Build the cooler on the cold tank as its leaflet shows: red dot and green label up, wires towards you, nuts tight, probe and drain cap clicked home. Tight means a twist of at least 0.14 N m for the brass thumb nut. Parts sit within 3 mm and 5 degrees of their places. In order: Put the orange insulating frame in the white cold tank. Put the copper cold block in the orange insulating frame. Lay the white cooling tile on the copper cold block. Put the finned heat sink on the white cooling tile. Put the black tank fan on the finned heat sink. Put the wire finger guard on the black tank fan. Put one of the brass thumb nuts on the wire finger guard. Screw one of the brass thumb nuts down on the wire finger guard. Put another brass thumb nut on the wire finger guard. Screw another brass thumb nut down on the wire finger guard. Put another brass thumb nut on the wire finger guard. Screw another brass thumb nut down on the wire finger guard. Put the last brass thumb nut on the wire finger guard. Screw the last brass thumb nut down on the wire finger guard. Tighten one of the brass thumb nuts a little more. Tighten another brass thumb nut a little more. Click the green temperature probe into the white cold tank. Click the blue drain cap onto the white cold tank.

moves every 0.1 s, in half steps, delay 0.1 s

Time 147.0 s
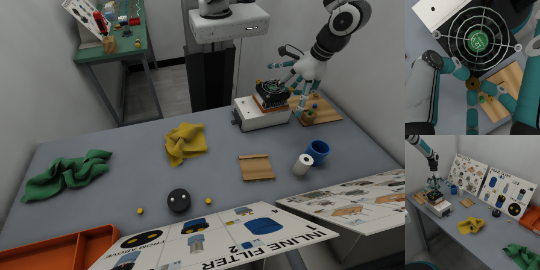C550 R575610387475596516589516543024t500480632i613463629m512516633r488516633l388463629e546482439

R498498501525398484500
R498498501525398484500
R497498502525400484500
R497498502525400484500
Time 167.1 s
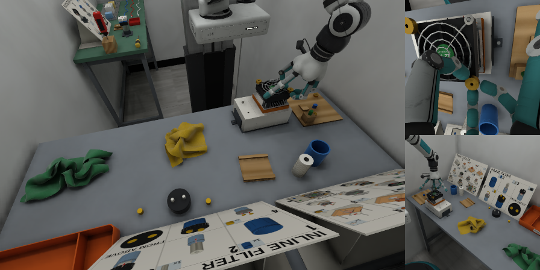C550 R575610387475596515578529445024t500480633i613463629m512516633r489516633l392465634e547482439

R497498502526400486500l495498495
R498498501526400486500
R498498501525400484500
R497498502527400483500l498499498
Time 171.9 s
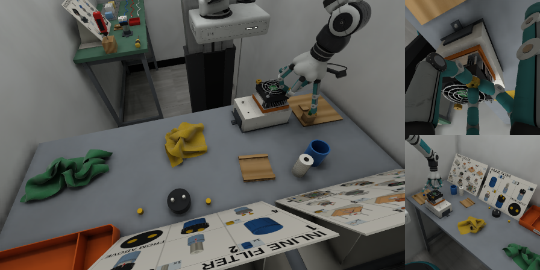C550 R576610387476596516405479478015t500486630i600467640m510513633r491514633l401468640e547482439

R496500500473600517500
R497500502474602514500
R497498502475594513500t500503499r503495496
R497498502485558510500t500501500m499499499r501498499
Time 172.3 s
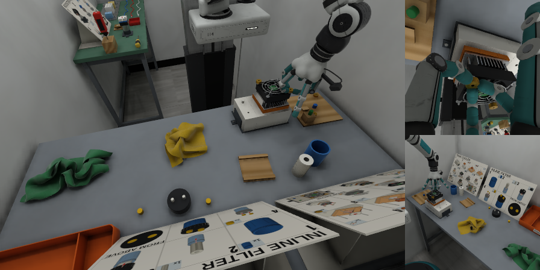C550 R575611387476596515418471550014t500486630i600467640m509513633r490513633l401468640e546482439

R497498502495514503500t500499500m501500500r500501500
R497500502510462494500
R497500502520420487500t500499500m500501500r500501500
R498498501526402486500t500499500m500501499r499501499
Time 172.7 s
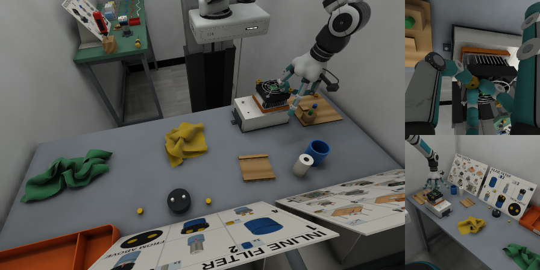C550 R575611387476596515409472531017t500485630i600467640m510513633r489514634l401468640e546482439

R499498503526400486500t500497500m501502499r499502499
R497500502525400484500
R497498502525398484500r499501500
R498496501525398484500t500500501i505498497m501502500r499501500l495498496
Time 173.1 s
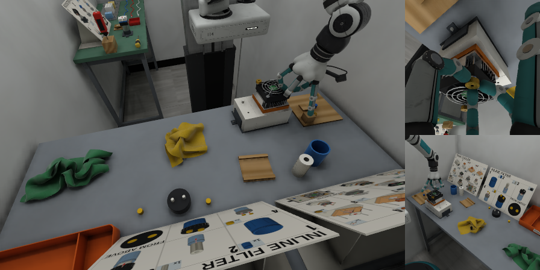C550 R575611387475596515411484457021t500482630i600467640m511515632r488516633l401468640e547482439

R498498501527400483500t500499502i507498495m501501500l491497493
R498498501527400483500l493498494
R497498499525400484500i505499496l495499496
R498498501525400484500t500499501i506498495l494498495
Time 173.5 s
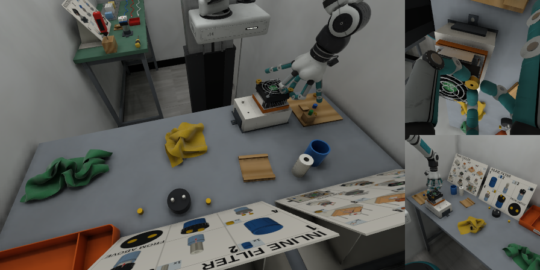C550 R575611387475596515464505407023t500481632i607466635m512516632r488517633l394466635e547482439

R497498502520422487500t500502501i506498494m498498500r502497500l493498494
R497498502510462494500t500504501m497496500r503496500
Rt500505500r503496500
Rt500500499m497496500r503496500
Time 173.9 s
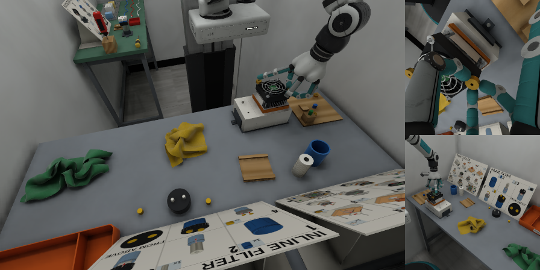C550 R575611387476596515499516401017t500483633i609465633m510514633r490514633l388464630e546482439

Rt500502498i503499497m499498498r501499498
Rt500505496i500500499m498497496r502497496l503501502
Rt500507495i497501502m497496495r503496496l506502505
Ri495501504r502497497l508502507
Rt500505497i496501503m497496498r502497498l506502504
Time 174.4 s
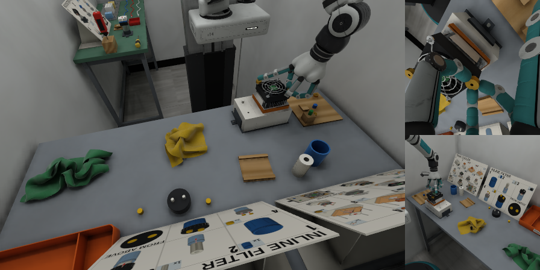C550 R575611387476596515499515401016t500484632i604466637m509513632r491512632l394466636e547482439

R498496501t500504498i498501502m498497499r501498499l504501503
Ri499500501m498496498l503501502
Rl505502503
Ri499500500l503501502
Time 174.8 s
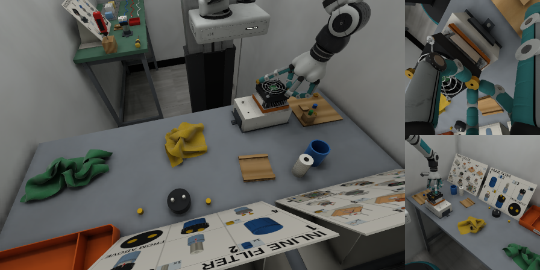C550 R575611387476596515499515401016t500484633i600467640m510513632r491513632l401468640e546482439

Rl503501502
R498496501498506501500t500505497l504501502
R498496501490540506500l502501501
R498498501480578513500l502500501
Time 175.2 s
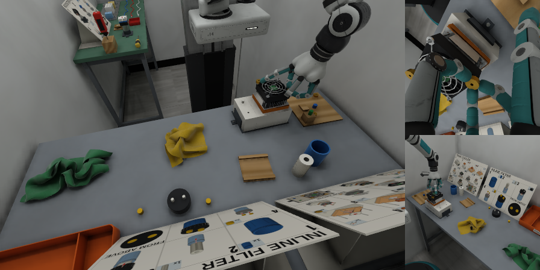C550 R575611387475596515487512402016t500484633i595469643m510513632r491513632l405469643e547482439

R498498501475598516500t500505496l502501501
R497498502474602514500t500506496m497496497r501496497
R497498502474602514500m496496496r502494496
R497496502473600517500l502501501
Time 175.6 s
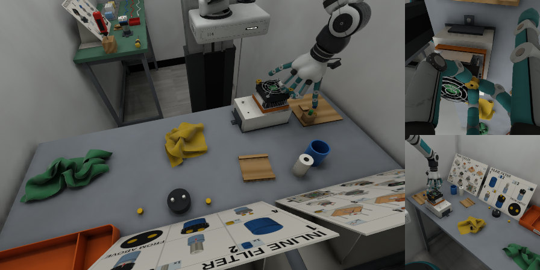C550 R575611387476596516424491436015t500485632i595469643m510512632r492514633l407470644e546482439

R497496502473600517500r502493496l502500501
R497498502474600514500r501492496l502500501
R498498501474602514500
R498498501473602517500
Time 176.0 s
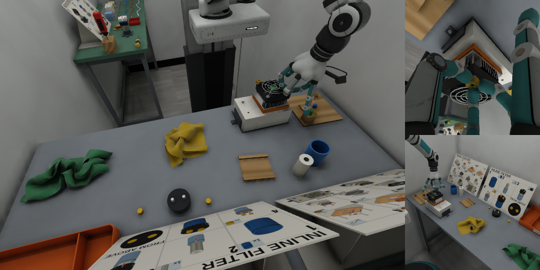C550 R575610387476596516404474507014t500486631i595469643m511511632r491513633l409470645e546482439

R498498501473600517500m494497496
R497498502480578513500
R497498502489540505500
Rt500503499m494497496r502495497
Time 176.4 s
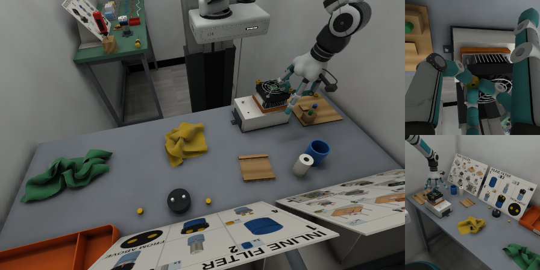C550 R575610387475596515424471559014t500486631i595469643m510512633r491513633l409470645e547482439

Rt500504498m494496495r502494496
Rm493496495r503494496
Rt500502499i502499499m497498498r501497498
Rt500500499i501500500m501500500r500500501
Rt500499500r499500500
Rm500501500r499501500
Rt500499500m500501499
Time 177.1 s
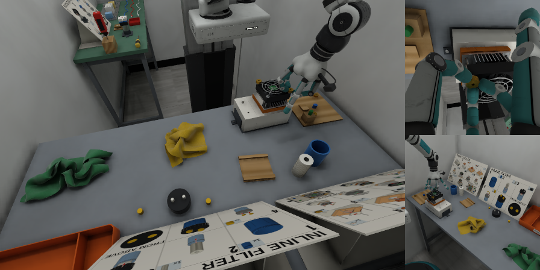C550 R575610387476596515424471559017t500484631i594469644m512513633r490514633l409470645e546482440

Rt500499500i502499499m500502500r499501500l499500499
Rt500497500i504498497m501503499r498502499l496499498
Rt500497500m501502500
Ri503499498
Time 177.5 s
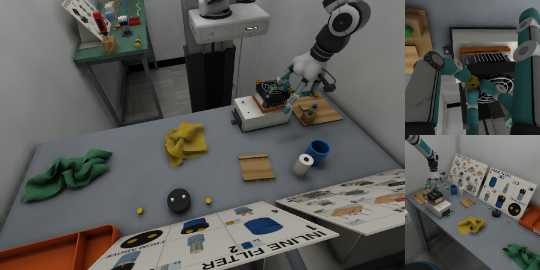C550 R575611387476596515424471559022t500482631i596468642m512515632r489515632l406469643e546482439

Ri509498494r500501500l491497494
R506484501502494499500t500497501i511497492m502503501r498503501l488496492
R519460500504482495500t500497501i508498494m501503500l488496491
R536452501508458490500t500497501i505498495l490497492
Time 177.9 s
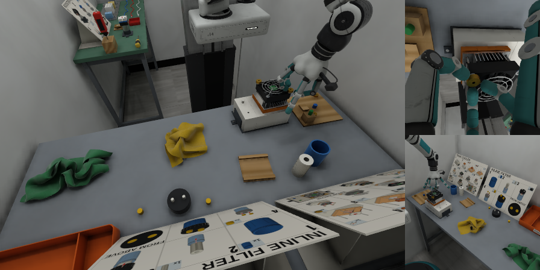C550 R577607387476596515421472554027t500479632i606466635m513517633r487518633l395466636e546481441

R549468507514428484500i505498496r499501500l493498494
R559486511516408480500i506498495
R559498511518402479500l497499497
R555502508516400480500
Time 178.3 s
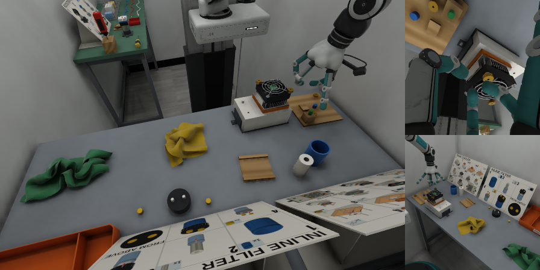C550 R589603388480597512402481495029t500477633i612464630m513518632r486519633l388464630e549481443

R550504509514400482500
R547510511513398483500
R543518508512398481500i502499498
R539526506510398482500
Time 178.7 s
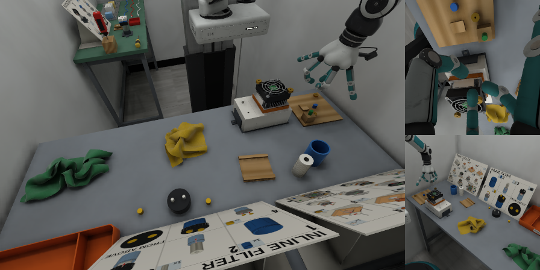C550 R600606389485599508431496428030t500477633i612464630m513518632r486519633l387463629e553483444

R532534506508400483500
R528540506508398486500
R523542507506398487500
R518546505503398486500
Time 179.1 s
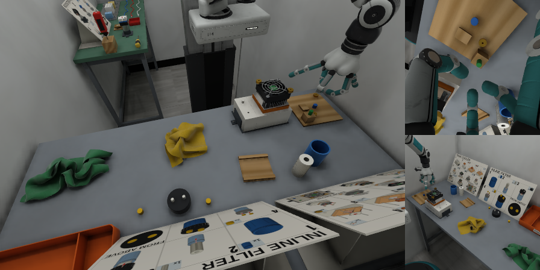C550 R607614390491599505499505400030t500477633i613463629m513518632r486519633l387463629e557486442

R512550504503398486500
R509556504501398487500
R508558502498396489500
R504560502496406490500
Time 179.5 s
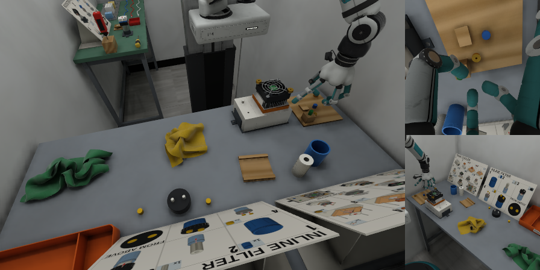C550 R610626390497600502568503427030t500477633i613463629m513518632r486519633l387463629e561491440

R501560502497426492500
R499548503498452497500
R497522502499478498500
R497502502
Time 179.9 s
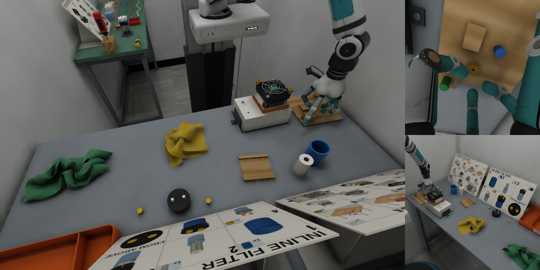C550 R611636391500600500591500458030t500477633i613463629m513518632r486519633l387463629e564496437

hold
hold
R501520502
R501542502
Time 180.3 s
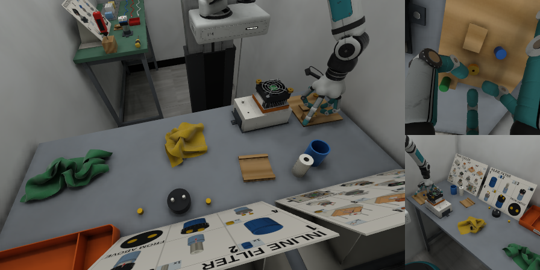C550 R611638391500600500591500458030t500477633i613463629m513518632r486519633l387463629e564497436

R501544502
R498528501t500502500m499499500r501498500
R497514502t500505500m497496500r503496500
Rr503496500
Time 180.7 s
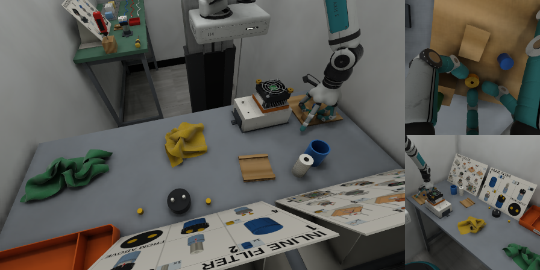C550 R611645391500600500591500458026t500479633i613463629m512517632r487517633l387463629e567501434

Rt500505500m497496500r503496500
Rt500505500m497496500r503496500
Rt500505500m497496500r503496500
Rt500501499i499501501m499499499r501499499l502500502
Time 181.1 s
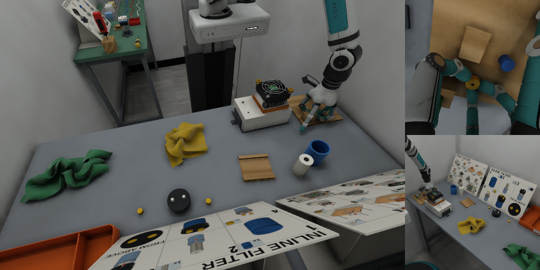C550 R611645391500600500591500458016t500484633i613463629m509513633r490513634l387463629e567501434

Rt500501498i496501503r501499498l505502504
Ri495502504l506502505
Ri494502505l506502505
Rt500501499i495502504l504501504
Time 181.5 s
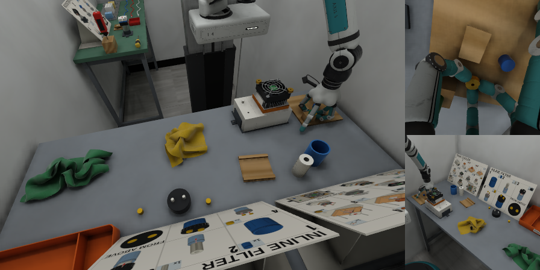C550 R611645391500600500591500458016t500484632i608465633m510513632r490513633l393465634e567501434

Ri495501504l504501504
Ri495501503l504501503
R498492501i496501503l499500499
R498466501
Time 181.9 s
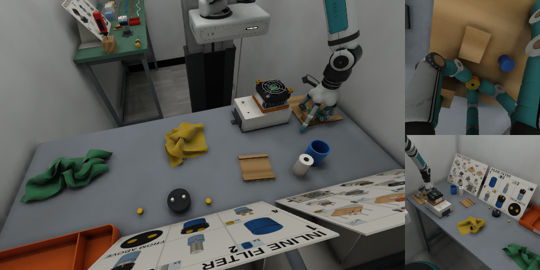C550 R611645391500600500591500458016t500484632i603466636m510513632r490513633l397466637e566501434

R497436502500496500500l500500499
R493408500500478500500
R486392500500456500500l504501503
R470386498500432500500
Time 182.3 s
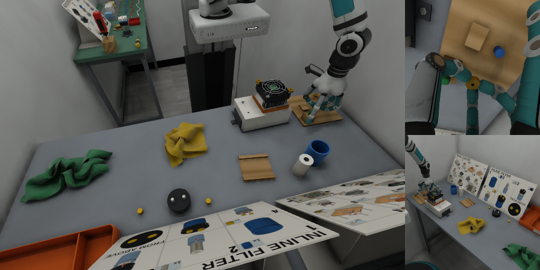C550 R610627390500600500596500474016t500484632i602467638m510513632r490513633l397466637e560490440

R455388493501414502500
R439404489501408502500
R427420489501406502500
R415440489501408502500
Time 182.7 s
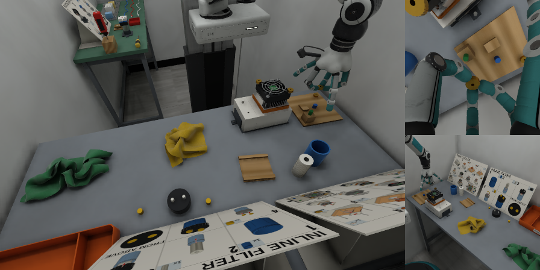C550 R598607389500600500593500538016t500484632i602467638m510513632r490513633l399467638e547478447

R409456486501408502500
R406470486503410501500
R403478485503412501500
R401484484501414502500
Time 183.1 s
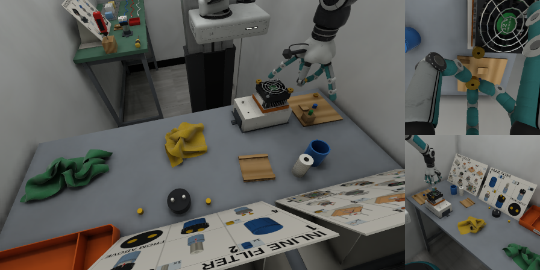C550 R579600386500600501550499587016t500484632i602467638m510513632r490513633l399467639e536472451

R396496485501416502500
R395510483501418502500
R416528487500436500500
R448544492500458500500
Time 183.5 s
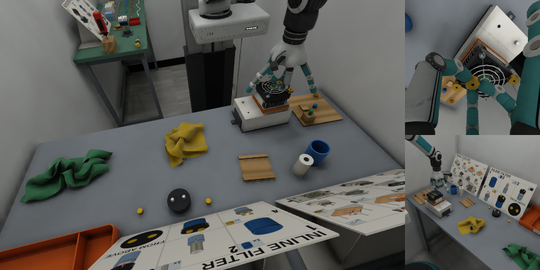C550 R558602382499600501496498600016t500484632i602467638m510513632r490513633l399467639e529470450

R476538499500478500500
R491518501
R497502502498500501500
hold
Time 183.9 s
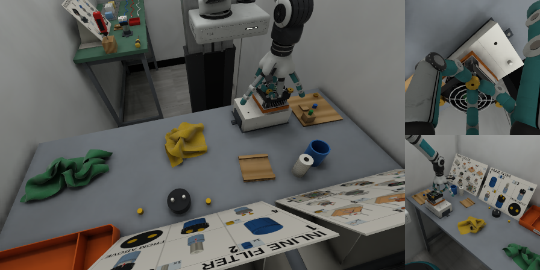C550 R556608382499600501486498599016t500484632i602467638m510513632r490513633l399467639e529472447

hold
R498502501502500499500
R499506503503500498500
R498506504
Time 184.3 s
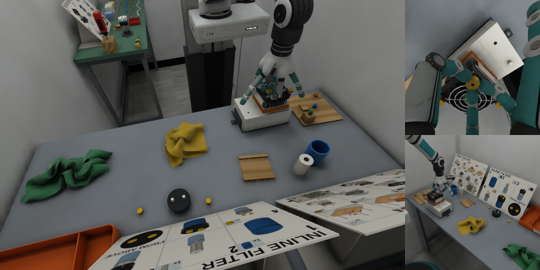C550 R556608382499600503486497599016t500484632i602467638m510513632r490513633l399467639e530472446

hold
hold
hold
R498502501
R498506501
